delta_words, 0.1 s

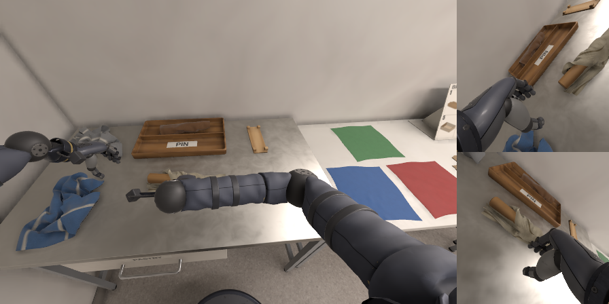R -141 542 306, 0 100 0, -2 0 100, 44, tips 13 17 126, 24 77 130, 3 76 128, -13 75 125, -31 78 112. L -419 483 392, 0 100 0, -30 0 -95, 55, tips 15 -13 124, 21 -82 125, 4 -83 125, -12 -84 122, -28 -85 109. Base. Head -6 46. Camera 1482, 0 72 70, 100 0 0

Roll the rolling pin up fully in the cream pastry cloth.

R right 23 up 7 away 15 cw 1 open 33t501480498i497518497m500513498r501514498l502513497 L right 11 down 4 away 5 ccw 2 open 1t500501500i500499500m500500500r500500500l500500500 B500500500 E500501
